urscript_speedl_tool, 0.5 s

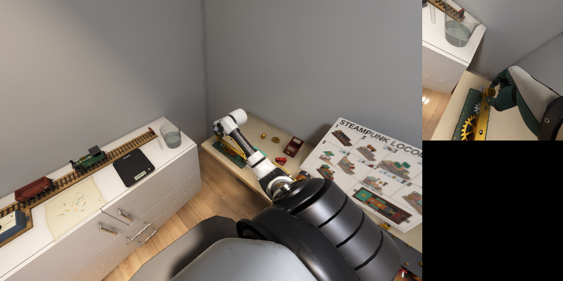R 43 606 579, -1 100 0, -56 -1 83, 9, tips 13 31 124, 17 65 125, 6 45 69, -10 42 61, -21 40 55. Base. Head -34 48. Camera 676, 0 75 67, 100 0 0

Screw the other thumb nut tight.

speedl(in_tool([0.000, 0.000, 0.000, 0.00, 0.00, 0.00]), a=5)
rq_move(210)
set_thumb([-0.017, -0.036, 0.008])
set_index([0.003, 0.034, 0.008])
set_middle([0.000, 0.000, 0.000])
set_ring([0.000, 0.000, 0.000])
set_little([0.000, 0.000, 0.000])
set_base([0.000, 0.000, 0.000])
set_head([0.00, 0.00])
